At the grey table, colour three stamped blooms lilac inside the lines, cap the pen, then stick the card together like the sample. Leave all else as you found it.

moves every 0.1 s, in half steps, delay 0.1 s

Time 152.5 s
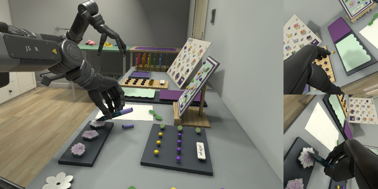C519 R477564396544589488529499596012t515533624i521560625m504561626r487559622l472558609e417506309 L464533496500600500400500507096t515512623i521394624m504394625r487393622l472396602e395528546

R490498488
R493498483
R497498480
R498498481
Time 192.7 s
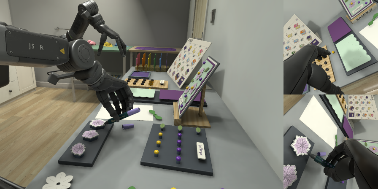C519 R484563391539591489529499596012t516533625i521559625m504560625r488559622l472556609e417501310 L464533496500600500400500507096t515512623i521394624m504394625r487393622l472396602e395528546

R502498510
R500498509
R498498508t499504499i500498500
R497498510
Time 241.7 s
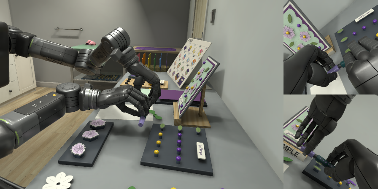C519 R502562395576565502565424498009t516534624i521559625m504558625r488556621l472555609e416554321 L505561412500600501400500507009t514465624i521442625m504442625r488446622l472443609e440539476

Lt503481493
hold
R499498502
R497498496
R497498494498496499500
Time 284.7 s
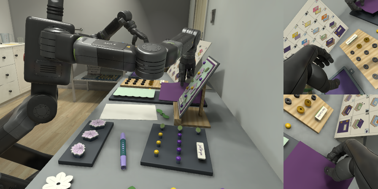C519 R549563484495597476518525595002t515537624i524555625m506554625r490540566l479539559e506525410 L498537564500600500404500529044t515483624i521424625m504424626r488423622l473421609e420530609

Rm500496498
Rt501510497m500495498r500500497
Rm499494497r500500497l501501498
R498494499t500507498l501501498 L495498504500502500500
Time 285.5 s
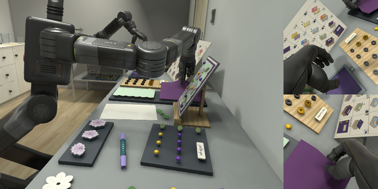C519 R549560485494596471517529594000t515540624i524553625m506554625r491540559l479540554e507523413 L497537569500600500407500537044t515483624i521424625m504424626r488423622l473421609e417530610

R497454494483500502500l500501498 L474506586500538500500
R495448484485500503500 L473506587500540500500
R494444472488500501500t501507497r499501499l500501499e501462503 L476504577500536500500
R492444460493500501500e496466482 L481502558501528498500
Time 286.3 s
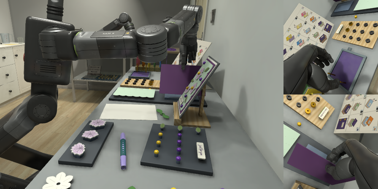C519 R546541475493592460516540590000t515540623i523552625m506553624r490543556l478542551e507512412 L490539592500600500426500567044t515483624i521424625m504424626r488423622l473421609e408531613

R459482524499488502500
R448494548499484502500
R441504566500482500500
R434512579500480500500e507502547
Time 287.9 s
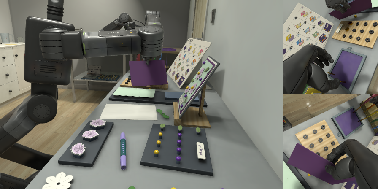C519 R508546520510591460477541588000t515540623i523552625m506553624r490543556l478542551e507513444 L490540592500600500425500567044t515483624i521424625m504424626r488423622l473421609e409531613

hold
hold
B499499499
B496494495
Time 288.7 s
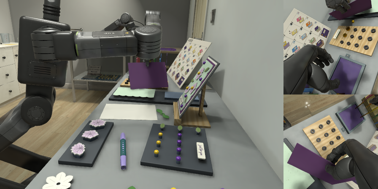C519 R506546501508591460482541590000t515540624i523552625m507553625r490543556l478542551e501513424 L493540574500600500430500571044t515483624i521424625m504424626r488423622l473421609e413531599

B463453460
B462452459
B462454460
B465458462
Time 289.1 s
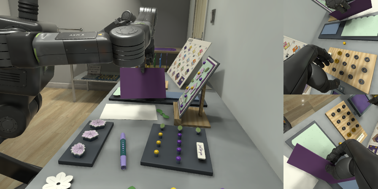C519 R499546461503591460494540591000t515540624i523552625m507553625r490543556l478542551e484513387 L495539536500600500439500579044t515483624i521424625m504424626r488423622l473421609e418531571

B471464468
B478473476
B486482485
B495493493
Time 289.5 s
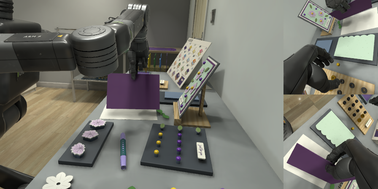C519 R492546438500592460501540592000t515540624i523552625m507553625r490543556l478542551e472513366 L493539513500600501445500584044t515483624i521424625m504424626r488423622l473421609e420531554

hold
hold
hold
hold
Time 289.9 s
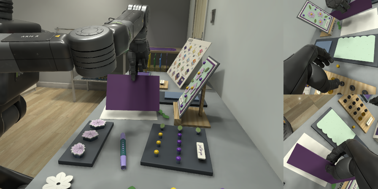C519 R493547439500591459501541591000t515540624i523552625m507553625r490543556l478542551e472513366 L494540514500600500445500584044t515483624i521424625m504424626r488423622l473421609e421531554

hold
hold
hold
hold
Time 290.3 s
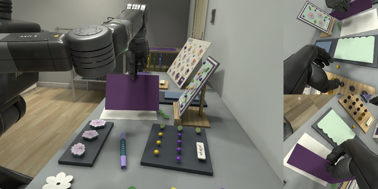C519 R492546438500591459501541591000t515540624i523552625m507553625r490543556l478542551e472513365 L494539513500600500445500584044t515483624i521424625m504424626r488423622l473421609e420531554

R495506497
R492516498
R487532503 L497496496
R486544511
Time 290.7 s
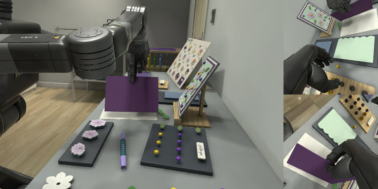C519 R491550439500591459501541591000t515540624i523552625m507553625r490543556l478542551e472515365 L494539513500600500445500584044t515483624i521424625m504424626r488423622l473421609e420531554

R488546519
R493544523502500501500
R496538525506500501500
R498536521509500500500
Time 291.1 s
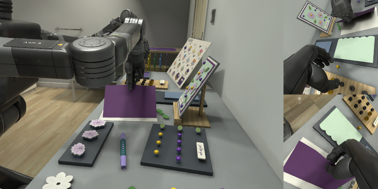C519 R490559443499592461501539592000t515540624i523552625m507553625r490543556l478542551e472521367 L494539513500600500445500584044t515483624i521424625m504424626r488423622l473421609e421531554

R498526517510500498500
R497516510507500499500
R498506504504500500500
hold
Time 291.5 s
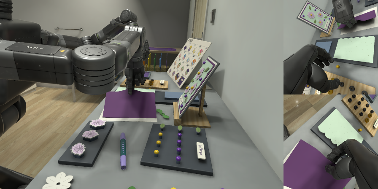C519 R489563446499594465501535594000t515540624i523552625m507553625r490543556l478542551e472524367 L494539513500600500445500584044t515483624i521424625m504424626r488423622l473421609e421531554

hold
hold
R499490493498500499500
R498480486494500499500
R498468481491500500500
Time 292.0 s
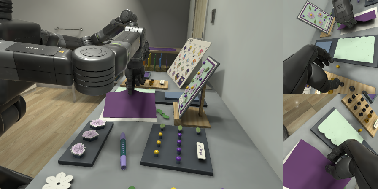C519 R490563446499593464501536593000t515540624i523552625m507553625r490543556l478542551e472523367 L494539513500600500445500584044t515483624i521424625m504424626r488423622l473421609e421531554

R499460477491500500500
R499458472
R499456468e500472482
R500458466498500499500
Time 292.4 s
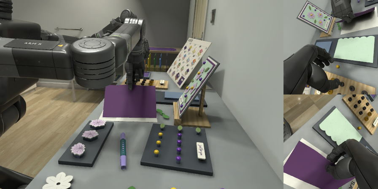C519 R490555441500592460501540592000t515540624i523552625m507553625r490543556l478542551e472518365 L494539513500600500445500584044t515483624i521424625m504424626r488423622l473421609e421531554

R500460466
R499466475
R498474483
R497484492
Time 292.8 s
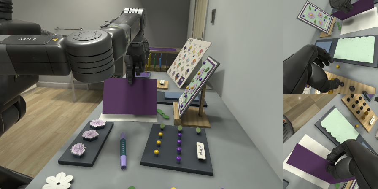C519 R490548435500591459501541591000t515540624i523552625m507553625r490543556l478542551e471514361 L494539513500600500445500584044t515483624i521424625m504424626r488423622l473421609e421531554

hold
hold
hold
R499500497
R498502495500502500500
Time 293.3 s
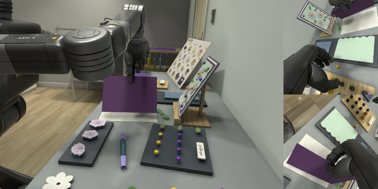C519 R490547435500591459501541591000t515540624i523552625m507553625r490543556l478542551e471514361 L494539513500600500445500584044t515483624i521424625m504424626r488423622l473421609e421531554

R497504489
R496508487500504500500
R497508485500504500500
R497510485500506500500
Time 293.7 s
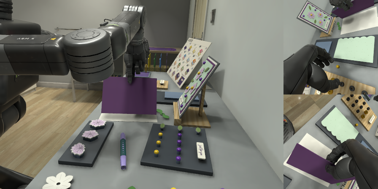C519 R489549433499591459503541591000t515540624i523552625m507553625r490543556l478542551e471515359 L494539513500600500445500584044t515483624i521424625m504424626r488423622l473421609e421531554

R497508487
R498508490
R498508495
R497510496502502501500
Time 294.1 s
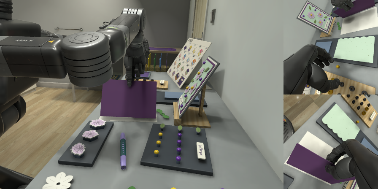C519 R489550431498591459505541591000t515540624i523552625m507553625r490543556l478542551e471517357 L494539513500600500445500584044t515483624i521424625m504424626r488423622l473421609e421531554

R497510501
R497508501500500500500
R498508504
R498506504
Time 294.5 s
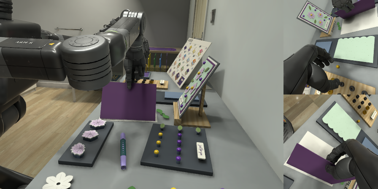C519 R489553431497591459505541591000t515540624i523552625m507553625r490543556l478542551e471518357 L494539513500600500445500584044t515483624i521424625m504424626r488423622l473421609e421531554

R498504504
R497502501
hold
R498500499
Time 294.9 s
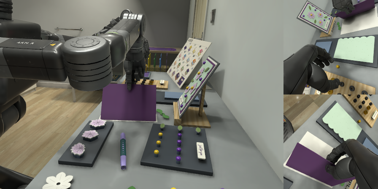C519 R489554432497591459505541591000t515540624i523552625m507553625r490543556l478542551e471519358 L494539513500600500445500584044t515483624i521424625m504424626r488423622l473421609e421531554

hold
hold
hold
R497502501
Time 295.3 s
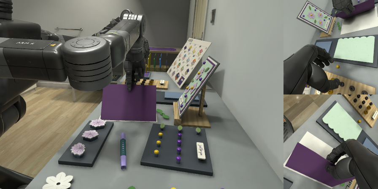C519 R489554433497591459505541591000t515540624i523552625m507553625r490543556l478542551e471519358 L494539513500600500445500584044t515483624i521424625m504424626r488423622l473421609e421531554

R499506506
R499514515
R499520520
R499524524504500500500
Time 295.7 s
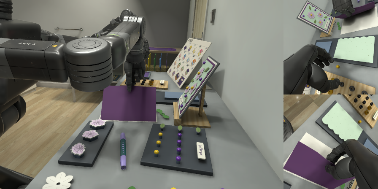C519 R489557436497591459505541591000t515540624i523552625m507553625r490543556l478542551e471520360 L494539513500600500445500584044t515483624i521424625m504424626r488423622l473421609e421531554

R501524525507500499500
R499524524510500498500
R498524521512500499500
R498522517514500498500
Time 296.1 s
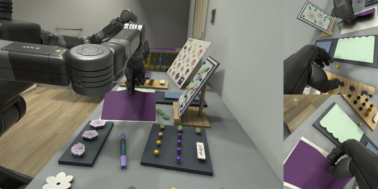C519 R490563441498594465505535593000t515540624i523552625m507553625r490543556l478542551e471524362 L494539513500600500445500584044t515483624i521424625m504424626r488423622l473421609e421531554

R498520512516500499500
R498520508517500498500m499496498e494520481
R500518504517500498500
R499514502514500498500
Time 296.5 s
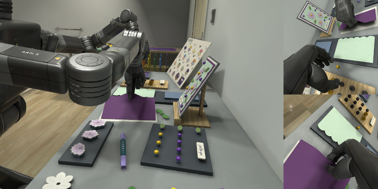C519 R490568444499597477505524597000t515540624i523552625m506553625r490543556l478542551e470529359 L494539513500600500445500584044t515483624i521424625m504424626r488423622l473421609e420531554

R500510500509500500500
R498504499
hold
hold
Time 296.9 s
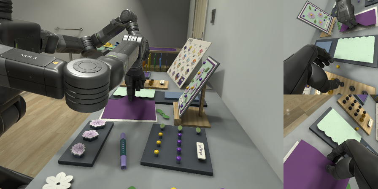C519 R490569444499598479506521598000t515540624i523552625m506553625r490543556l478542551e470531358 L494539513500600500445500584044t515483624i521424625m504424626r488423622l473421609e420531554

R498490495
R498482490
R497482489
R495490488500498500500
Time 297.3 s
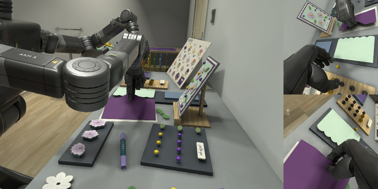C519 R490566443499598479505521598000t515540624i523552625m506553625r490543556l478542551e470530357 L494539513500600500445500584044t515483624i521424625m504424626r488423622l473421609e420531554

R496496487
R497498487
R497502492
R497506496500498500500
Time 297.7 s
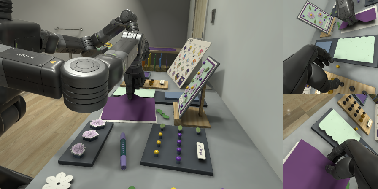C519 R489566441499598479505521598000t515540624i523552625m506553625r490543556l478542551e469530355 L494539513500600500445500584044t515483624i521424625m504424626r488423622l473421609e420531554

R497510501
R496510503
R497508501
R498502499
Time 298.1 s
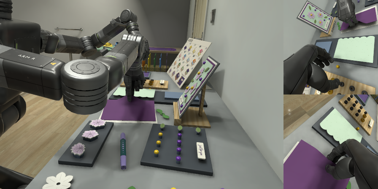C519 R489569442499598479504521598000t515540624i523552625m506553625r490543556l478542551e469531355 L494539513500600500445500584044t515483624i521424625m504424626r488423622l473421609e420531554

hold
hold
R499492497497500501500
R498484495491500500500
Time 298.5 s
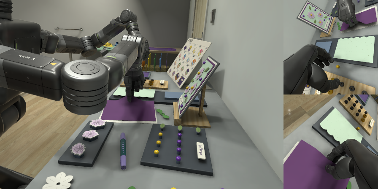C519 R489568442499598478504522597000t515540624i523552625m506553625r490543556l478542551e469531356 L494539513500600500445500584044t515483624i521424625m504424626r488423622l473421609e420531554

R499474493484500501500
R499466488479500501500
R498460486479502501500
R499458479482502500500
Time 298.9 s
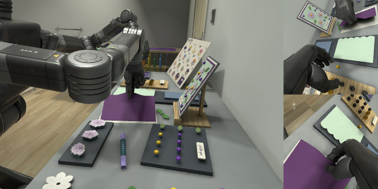C519 R489562439498594466504534594000t515540624i523552625m506553625r490543556l478542551e471524360 L494539513500600500445500584044t515483624i521424625m504424626r488423622l473421609e420531554

R498460474488502501500
R499462472493500501500
R498462470496500500500
R498464470
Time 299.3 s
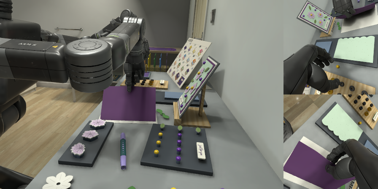C519 R489555434498591460504540591000t515540624i523552625m506553625r490543556l478542551e471519359 L494539513500600500445500584044t515483624i521424625m504424626r488423622l473421609e420531554

R498472474
R499480477
R498488481
R497494485
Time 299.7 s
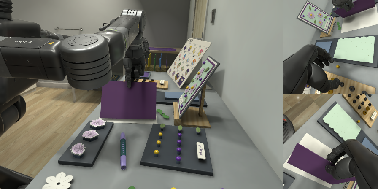C519 R489550430498591459505541591000t515540624i523552625m506553625r490543556l478542551e470517356 L494539513500600500445500584044t515483624i521424625m504424626r488423622l473421609e420531554

R497500487
R496502491
R497504494
R497506496
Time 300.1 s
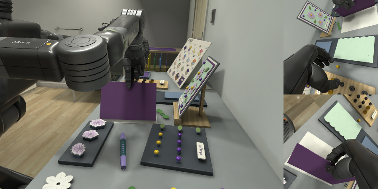C519 R489551428498591459504541591000t515540624i523552625m506553625r490543556l478542551e470518354 L494539513500600500445500584044t515483624i521424625m504424626r488423622l473421609e420531554

R500508500
R499508502
R498508504
R498506504e501498503
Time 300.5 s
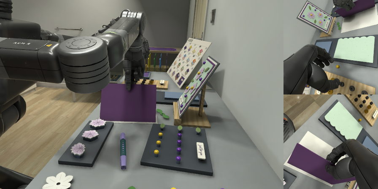C519 R489553429498591459504541591000t515540624i523552625m506553625r490543556l478542551e470519355 L494539513500600500445500584044t515483624i521424625m504424626r488423622l473421609e420531554

R498504504
R499500502
R497500501
hold
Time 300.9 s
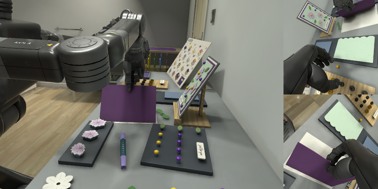C519 R489554429498591459505541591000t515540624i523552625m506553625r490543556l478542551e470518355 L494539513500600500445500584044t515483624i521424625m504424626r488423622l473421609e420531554

hold
hold
R498496495
R499492493
R498488490
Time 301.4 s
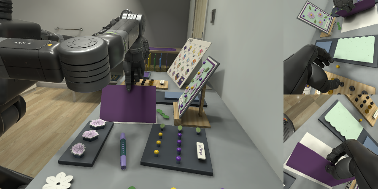C519 R489554429498591459504541591000t515540624i523552625m506553625r490543556l478542551e470518355 L494539513500600500445500584044t515483624i521424625m504424626r488423622l473421609e420531554

R497486492
R497486492
R498488495
R497492492
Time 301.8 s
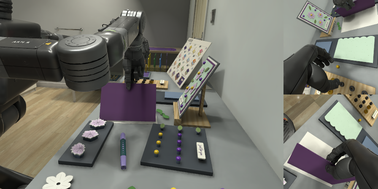C519 R489551428498591459504541591000t515540624i523552625m506553625r490543556l478542551e470517354 L494539513500600500445500584044t515483624i521424625m504424626r488423622l473421609e420531554

R497496492500498500500
R497500492
R498502495
R499504497
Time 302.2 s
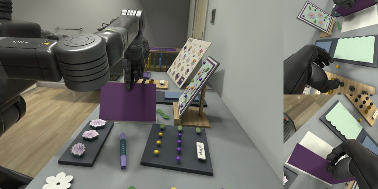C519 R489551427498591459504541591000t515540624i523552625m506553625r490543556l478542551e470517353 L494539513500600500445500584044t515483624i521424625m504424626r488423622l473421609e420531554

R498506499
R496508503
R497508505
R497506505
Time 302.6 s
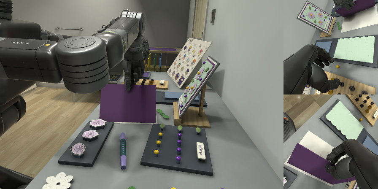C519 R489553427498591459504541591000t515540624i523552625m506553625r490543556l478542551e470518353 L494539513500600500445500584044t515483624i521424625m504424626r488423622l473421609e420531554

R498504504
hold
hold
hold
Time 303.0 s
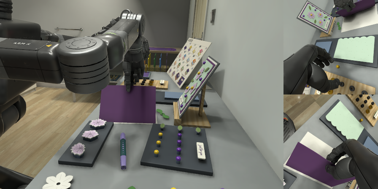C519 R489554428498591459504541591000t515540624i523552625m506553625r490543556l478542551e470519354 L494539513500600500445500584044t515483624i521424625m504424626r488423622l473421609e420531554

hold
R499502502
R499506506
R498512512
R496518516
R496520516503498499500
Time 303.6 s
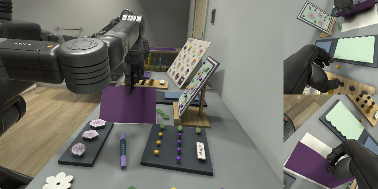C519 R489556430498591459504541591000t515540624i523552625m506553625r490543556l478542551e470520356 L494539513500600500445500584044t515483624i521424625m504424626r488423622l473421609e420531554

R498520517
R499520515504500500500
R498522512507500499500
R497522510514500498500
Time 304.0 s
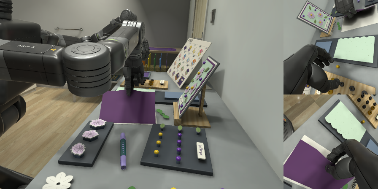C519 R489561434498592461503539592000t515540624i523552625m506553625r490543556l478542551e470523358 L494539513500600500445500584044t515483624i521424625m504424626r488423622l473421609e421531554

R498522508517500498500
R500522504519500498500
R498524504521500499500
R497520501518500500500
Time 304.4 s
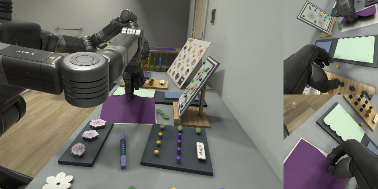C519 R489566436499596472503528596000t515540624i523552625m506553625r490543556l478542551e469529353 L494539513500600500445500584044t515483624i521424625m504424626r488423622l473421609e421531554

R498514499512500499500
R498506499507500499500i499495498
hold
hold
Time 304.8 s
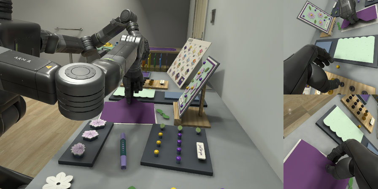C519 R488569437499598479503521598000t515540624i524552625m506553625r490543556l478542551e468532351 L494539513500600500445500584044t515483624i521424625m504424626r488423622l473421609e420531554

R498500499
R498504499
R498508499
R498510499
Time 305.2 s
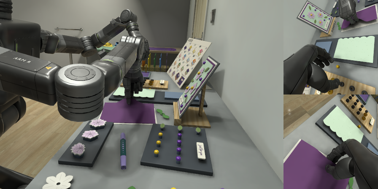C519 R488570437499598479503521598000t515540624i524552625m506553625r490543556l478542551e468533351 L494539513500600500445500584044t515483624i521424625m504424626r488423622l473421609e420531554

R498512499
R498512499e500500500
R498510499
R499506497
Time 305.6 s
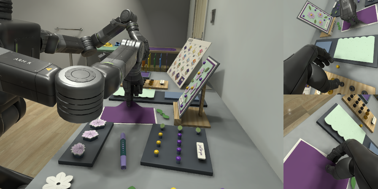C519 R489572437499598479503521598000t515540624i524552625m506553625r490543556l478542551e468533351 L494539513500600500445500584044t515483624i521424625m504424626r488423622l473421609e420531554

hold
hold
hold
R498498499509500500500t501503499i499497499m500498499
R498498499516500499500t500499500i500499500m500499500
